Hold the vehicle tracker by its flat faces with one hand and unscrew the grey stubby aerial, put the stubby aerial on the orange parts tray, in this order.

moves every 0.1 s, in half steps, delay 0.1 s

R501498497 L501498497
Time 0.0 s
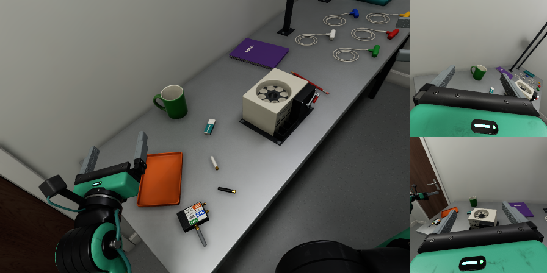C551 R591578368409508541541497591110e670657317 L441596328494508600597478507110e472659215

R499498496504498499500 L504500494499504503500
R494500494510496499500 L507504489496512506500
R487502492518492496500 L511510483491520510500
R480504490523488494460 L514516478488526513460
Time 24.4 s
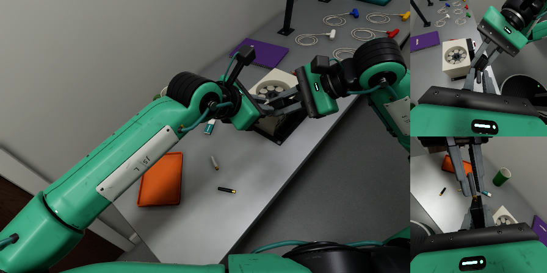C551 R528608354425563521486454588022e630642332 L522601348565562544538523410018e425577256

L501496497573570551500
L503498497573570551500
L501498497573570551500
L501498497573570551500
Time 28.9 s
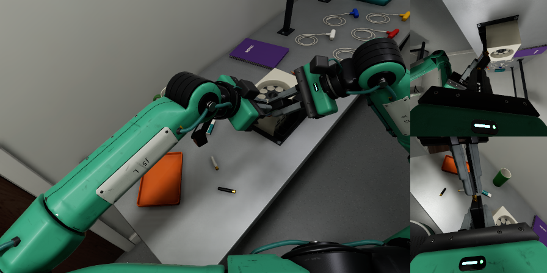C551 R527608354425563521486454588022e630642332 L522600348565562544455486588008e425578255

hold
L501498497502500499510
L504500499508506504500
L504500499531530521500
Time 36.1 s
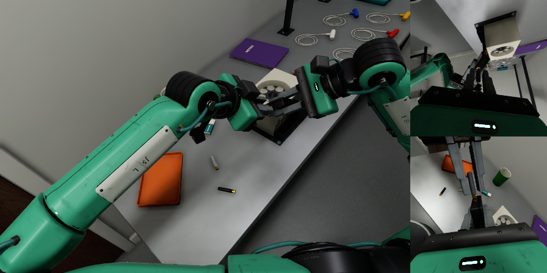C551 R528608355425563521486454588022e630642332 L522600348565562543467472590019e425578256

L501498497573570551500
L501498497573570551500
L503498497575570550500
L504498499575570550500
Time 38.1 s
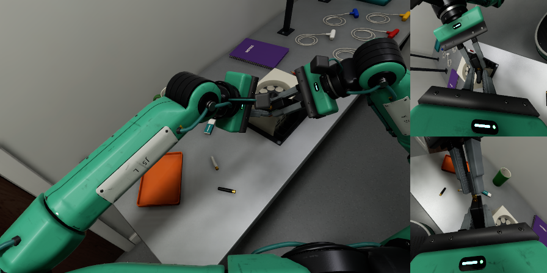C551 R528608354425563521486454588022e630642332 L522600348565562543463576446019e425578256

L501498497573570551500
L501498497573570551500
L501498497570566548500
L501496497544542529500
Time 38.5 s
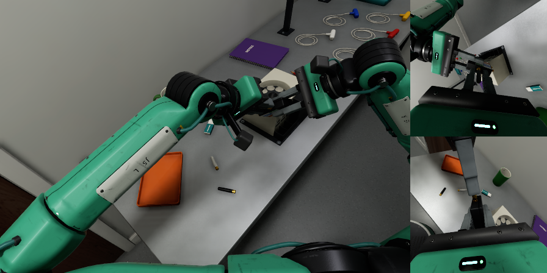C551 R528608354425563521486454588022e630642332 L522601348565562543427566515019e425578256

L503498497517516511500
hold
L501498497500500500481
hold
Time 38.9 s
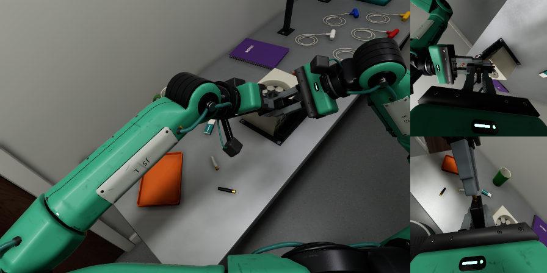C551 R528608354425563521486454588022e630642332 L522601348565562544424556533019e425579256

hold
hold
L504498499495494498500
L504498499470472481500
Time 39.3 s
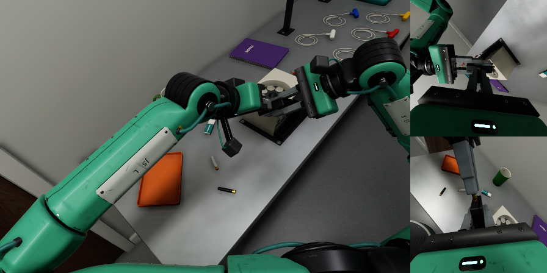C551 R528608355425563521486454588022e630642332 L522600348565562543424557532008e425579256

L503498497445446462500
L501496497430432452500
L501498497429430448500
L501498497429430448500
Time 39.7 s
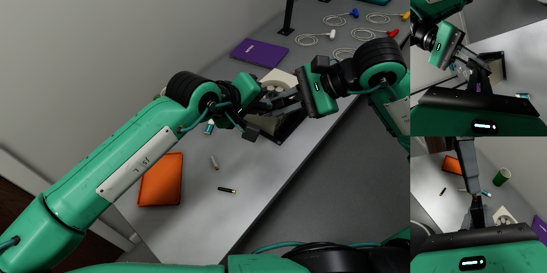C551 R528608354425563521486454588022e630642332 L522600348565563543441577477008e425578256

L501498497427430449500
L501496497427430449500
L501496497430432450500
L501496497430432450500
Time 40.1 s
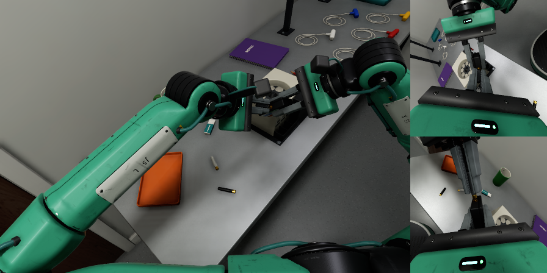C551 R528608354425563521486454588022e630642332 L522600348565563543495561421008e425578256

L501496497429430448500
L501496497427430449500
L501496497427430449500
L501496497427430449500
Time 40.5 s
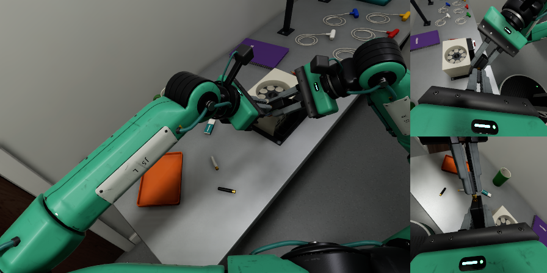C551 R528608354425563521486454588022e630642332 L522600348565563543551506414008e425578255

L501496497429430448500
L501496497430430450500
L501496497430430450500
L501496497427430449500
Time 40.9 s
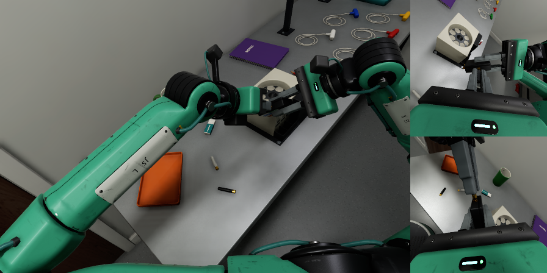C551 R528608354425563521486454588022e629642332 L522600348565563543576448462008e425578255

L501496497427430449500
L499494498427428449500
L501494497427428449500
L499496498427430449500
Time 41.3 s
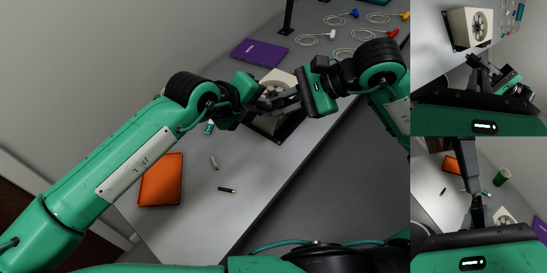C551 R528608354425563521486454588022e629642332 L522600348565563543553422534008e425578255

L499496498429430448500
L499496498430430450500
L499494496427430449500
L501494497427430449500
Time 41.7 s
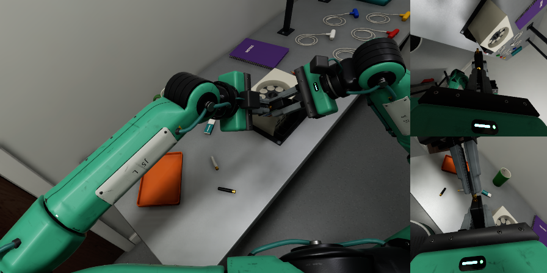C551 R527608354425563521486454588022e629642332 L522600347565562543496446584008e425579255

L501496497433434453500
L501496497458458470500
L499496498483484489500
hold
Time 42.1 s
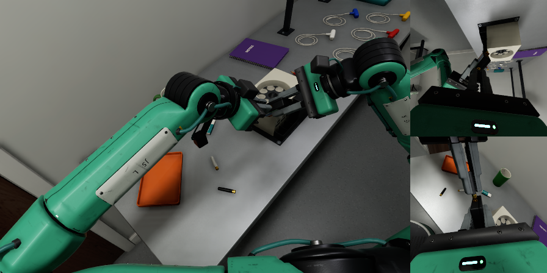C551 R528608354425563521486454588022e629642332 L522600347565562544453487588008e425579255

hold
L501498497500500500510
L504498499506504504500
L504498499531528521500
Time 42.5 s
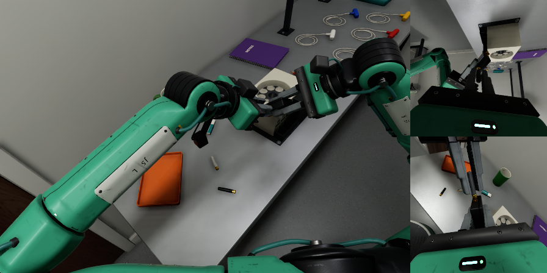C551 R528608355425563521486454588022e629642332 L521600348565562543453488588018e425578255

L504500499556556540500
L501500497570568548500
L501498497572570549500
L503498497573570551500
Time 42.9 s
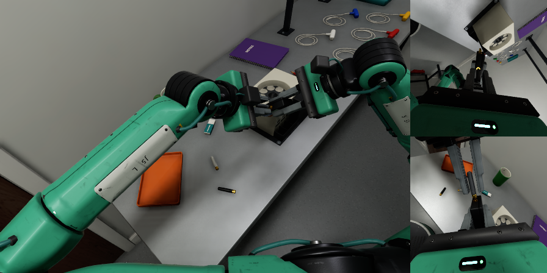C551 R528608355425563521486454588022e630642332 L522600348565562543496445584018e425577255

L503498497573570553500
L503498497573568551500
L501498497572570549500
L501498497573572551500
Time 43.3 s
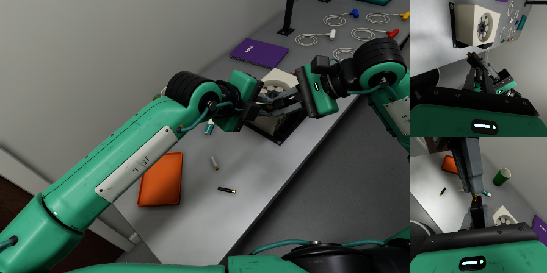C551 R528608354425563521486454588022e630642332 L522600348565562544553422533018e425577255

L501498497575570550500
L501498497575570550500
L501498497573570551500
L502498499573570551500
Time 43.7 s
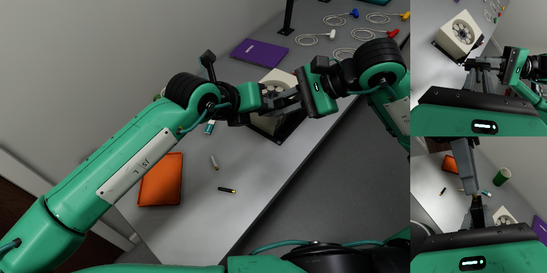C551 R528608354425563521486454588022e630642332 L522600348565562544576448461018e425579255

L504498499573570551500
L501498497573570551500
L501498497573570551500
L501498497572570549500
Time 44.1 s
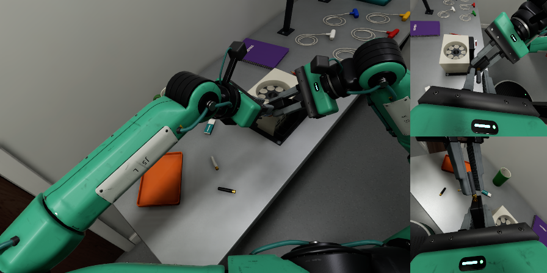C551 R528608354425563521486454588022e630642332 L522600348565562544551507414018e425578255

L501498497573572551500
L501498497573570551500
L503498497573570551500
L503498497573570551500
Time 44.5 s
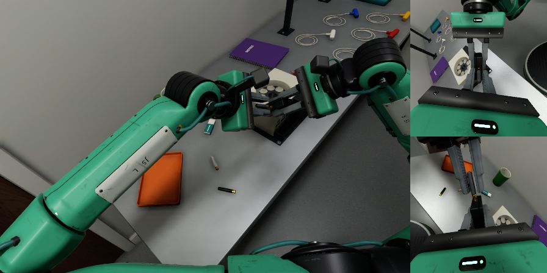C551 R528608354425563521486454588022e630642332 L522600348565562543494561421018e425578255

L501498497573570551500
L501498497573570551500
L501498497572570549500
L501498497573570551500
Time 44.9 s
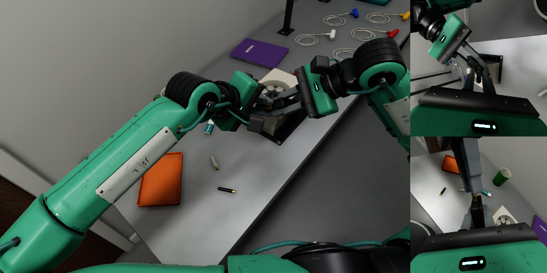C551 R528608354425563521486454588022e630642332 L522600348565562544440577478018e425579255

L501498497568566549500
L503498497545542531500
L504498499517516511500
hold
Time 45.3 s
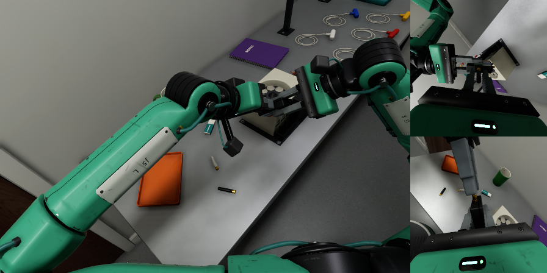C551 R528608354425563521486454588022e630642332 L522600348565562544424557532018e425579255

L501498497500500500482
L501498497
hold
hold
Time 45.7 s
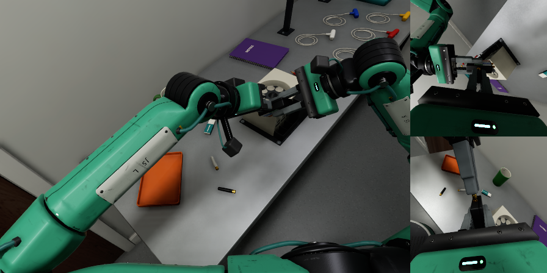C551 R528608354425563521486454588022e630642332 L522600348565562543424557533009e425579255

L503496497495494498500
L501496497472472480500
L501496497446446461500
L501498497430434452500
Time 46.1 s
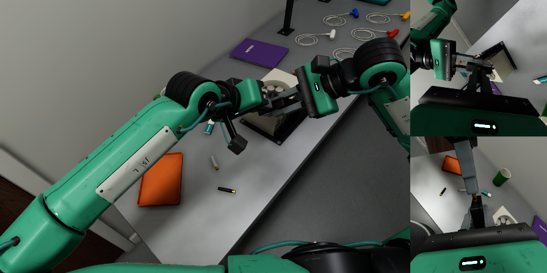C551 R528608354425563521486454588022e630642332 L522600348565562543427567513009e425578255

L501498497430432450500
L501496497429430448500
L501496496427430449500
L501496497427430449500
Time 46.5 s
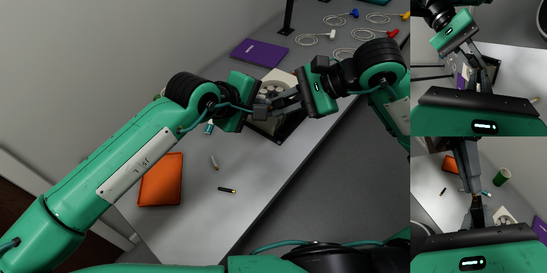C551 R528608354425563521486454588022e630642332 L522600348565562544465576445009e425579255

L501496497427430449500
L501496497430430450500
L501496497427430449500
L501496497427430449500
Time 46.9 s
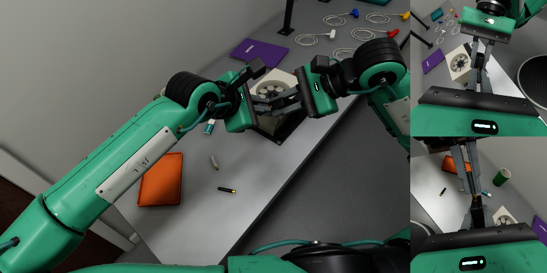C551 R528608354425563521486454588022e630642332 L522600348565563544525537410009e425578255

L501496497429430448500
L501494496430430450500
L501496496427430449500
L501496497427430449500
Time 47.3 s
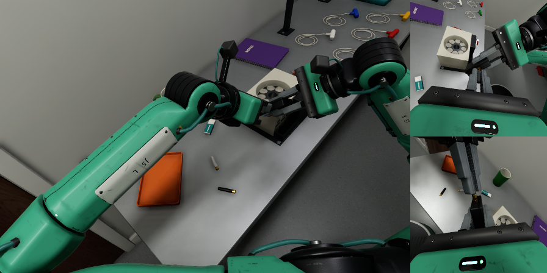C551 R528608354425563521486454588022e630642332 L522600347565563544570475433009e425578255

Re500500500 L501496497430432450500e499514503
L499494498429430448500
L499496498427430449500
L499494498427430449500
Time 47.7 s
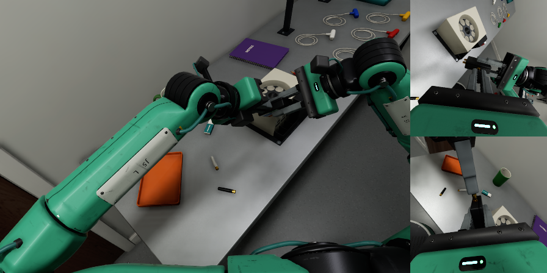C551 R528608354425563521486454588022e629642332 L522600347565562543570429497009e425580255

L501494497427430449500
L501494496427430449500
L499494496428430451500
L499494496430430450500
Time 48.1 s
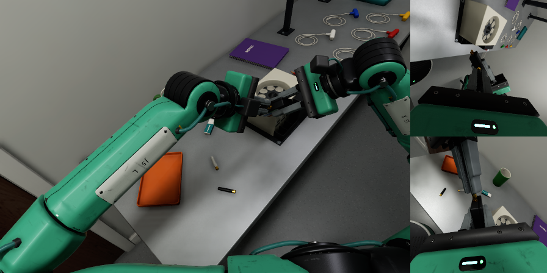C551 R528608354425563521486454588022e629642332 L522600347565562543526428564009e425579255

L499494498427430449500
L499496498427430449500
L499494498433434453500
L501496496457458468500
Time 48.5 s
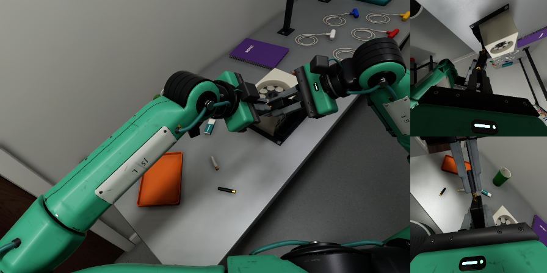C551 R528608355425563521486454588022e629642332 L521600347565562543467472590009e425579255

L502498495483484487500
hold
hold
L502498499501500502500
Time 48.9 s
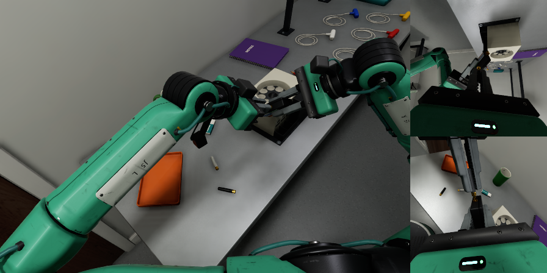C551 R528608355425563521486454588022e630642332 L521600347565562543453488588009e425582255

hold
L499496496
L495494493
L490486489506506504500
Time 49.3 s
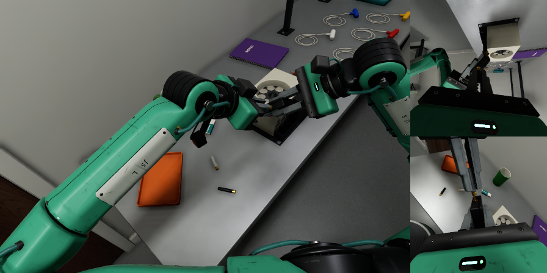C551 R528608354425563521486454588022e630642332 L521599347565562543453488588009e425581255

L481478483514514510500
R503498497496502501500 L481478483533532522500
R501498497488506502500 L490488491555552538500
R499498496480510503500e490502497 L501496496568566549500e501510504
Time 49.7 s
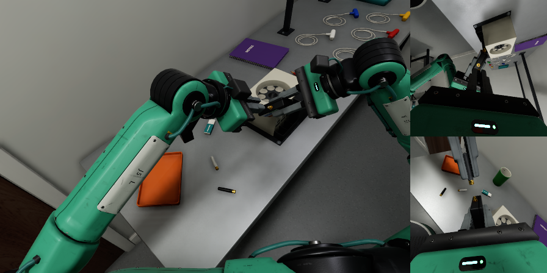C551 R528608354425563521487456589022e630642332 L517596345565562543471468590009e425595256

R498496494472512505500e499494504 L503500497573570551500
R498496494468514507500 L502498499575570552500
R499498496466514505500e499496503 L502498499575570550500
R498498494466514505500e505492507 L485506494559556547500
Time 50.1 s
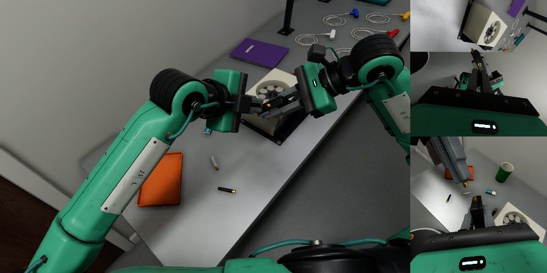C551 R527608354424564514497475597022e628642332 L517596345565562544531426559009e426599257

R498496494466516505500e504494505 L456520490535530541500
R497498492466516505500 L432530486519508536500
R495496493466516505500e489506493 L418536482512500534500
R496496495466514505500e500500500 L413538481511498537500
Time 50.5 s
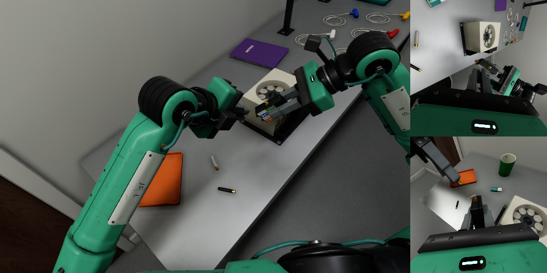C551 R526608353423563507509500600022e628642332 L507601343556568547562428531009e429611256

R499496496466516505500e503500501 L414538483511498537500
R499498496466516505500 L414538483513498538500
R496496495466516505500 L413538481513498538500
R496496495466514505500e490510489 L413536481511498538500
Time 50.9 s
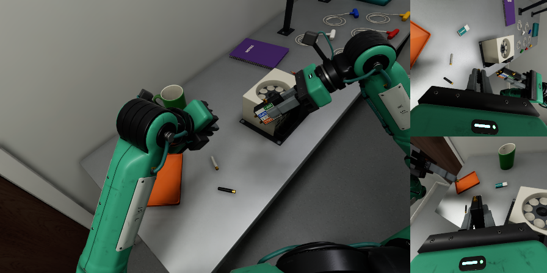C551 R525608352421561500520525595022e628643331 L489609340537575554578443525009e435626249

R498496494467514507500e504504499 L414534483511498537500
R499496496466516505500 L412534484512498536500e532540446
R499496496466516505500e495508491 L411534482512498536500
R496496495466516505500e497508491 L411534482513498538500
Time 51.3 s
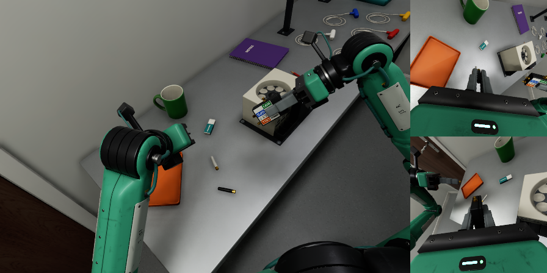C551 R524608352418557495528549583022e627644330 L470617337518577562590463520009e441636239

R496496495466516505500e508504499 L414538483513498538500
R497494497466514505500e506504500 L423548491512498536500
R497494497467514507500 L436566499512498534500
R497496497466516505500 L454580508510498530500
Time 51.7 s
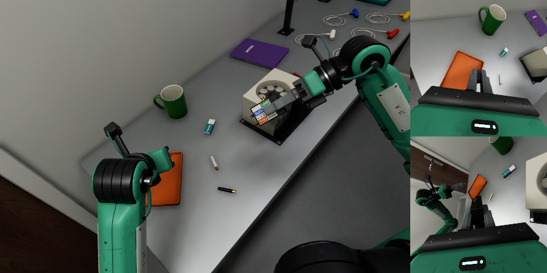C551 R523607351415551490534569565022e627646329 L453626335499573569597485518009e450644228

R496496495466516505500e492514484 L475580513508498523500
R496494495466516505500e507506495 L490570514507498514500
R497496497466516505500 L496556512506498511500
R497496499468514505500 L501534508503500508500
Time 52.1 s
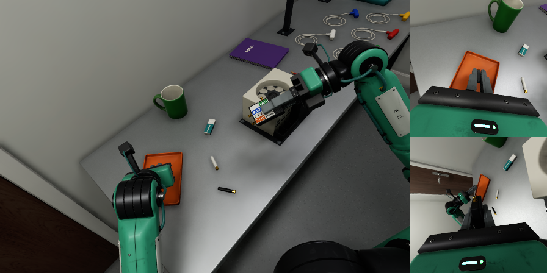C551 R522607351411545489537583541022e627648326 L448642337488568572598498518009e461652219

R497494497470512506500 L501514502501500504500
R497494497474512505500e496510489
R499496498480510503500e508506497
R502498499486506503500 L502496499
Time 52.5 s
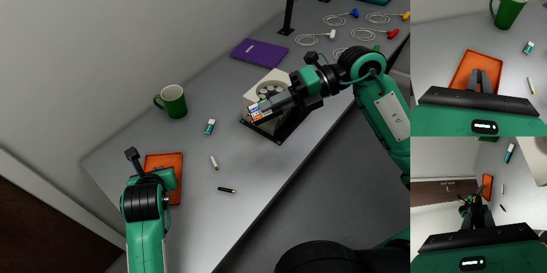C551 R521606351409539488536591519022e625651323 L448646338486567573598500518009e464654217

hold
hold
R501496497
hold
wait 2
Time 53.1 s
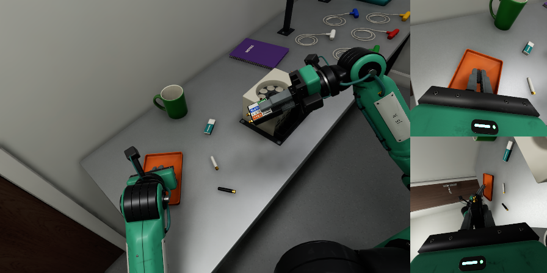C551 R520606351408538488536592515022e626652323 L448646338486567573598500518009e464654217

L502502499
L502506499
L501510497
L501510497
L501510497
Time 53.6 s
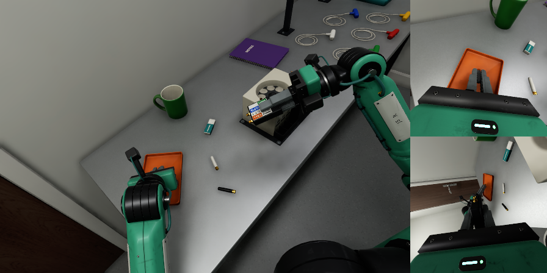C551 R520606351408538488536592515022e626652323 L448647338486567573598500518009e465654217

L502508499
L502508499
L502506499
L501506497
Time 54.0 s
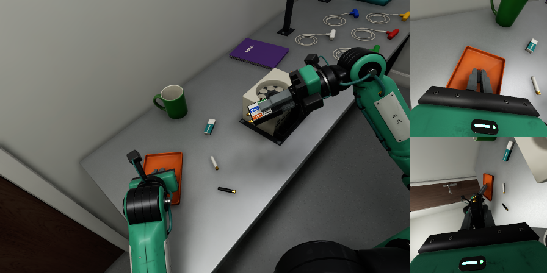C551 R520606351408538488536592515022e626652323 L448650338486567573598500519009e466655216

L501504497
L501504497
L502506499500500500510
L502498499500500500507
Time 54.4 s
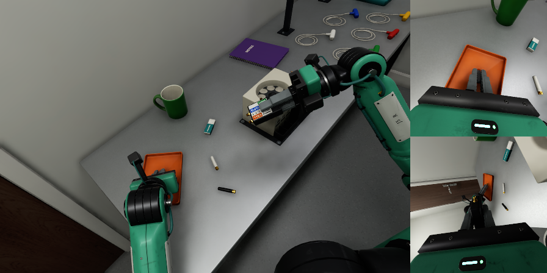C551 R521606351408538488536592515022e626651323 L448651338486566574598500518009e467655216

hold
hold
L501498497
hold
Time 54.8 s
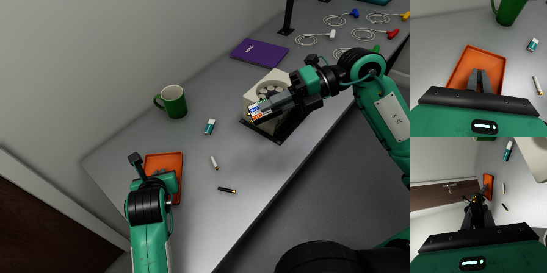C551 R520606351408538488536592515022e626652323 L448651338486566574598500519013e467656216

hold
hold
L504470492
L506442487
